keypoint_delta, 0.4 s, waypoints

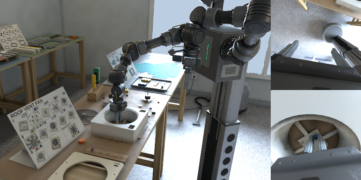R -83 841 1564, 0 100 0, 62 0 79, 15. L 248 422 1156, 0 100 0, 28 0 96, 110. Base. Camera 878, 1 38 93, 100 -3 0

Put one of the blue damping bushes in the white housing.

R500511500510500511491500488 L500500500 B500500500
